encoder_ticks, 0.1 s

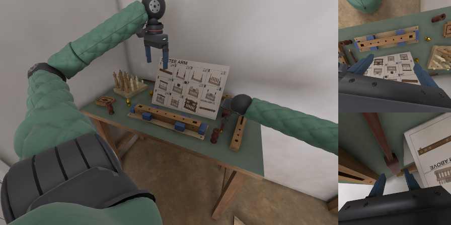R joints 84 8 -94 96 38 -60 86, 789 315 64, 62 43 -65, -38 90 23, 50. L joints -3 87 32 119 102 -116 31, 508 589 315, 0 0 -100, 0 100 0, 110. Torso joints 520. Base. Camera 118 71 532, 53 59 -62, 74 -67 0
3003,2134,973,3144,2476,1361,3031,50,2017,3040,2409,3407,3210,725,2405,110,520,0,0,2048

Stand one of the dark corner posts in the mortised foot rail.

2994,2116,961,3098,2472,1391,3022,50,2016,3038,2408,3407,3207,725,2404,110,522,0,0,2048
